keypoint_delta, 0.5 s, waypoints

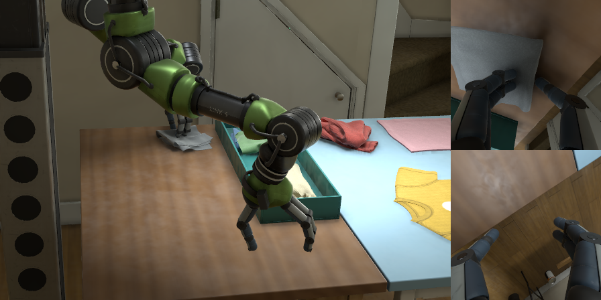R 125 667 1133, 27 96 6, 94 -24 -25, 90, tips 0 -54 146, 12 53 147, -12 52 147. L -114 769 1935, 3 100 -5, -52 6 85, 30, tips 0 24 146, 12 -23 147, -12 -23 146. Base. Camera 788, 1 39 92, 100 -4 0

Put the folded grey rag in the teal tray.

R500500500497501502505499500t500501500i500500500m500500500 L500503500508499485492501511t500491500i500508500m500508500 B500500500
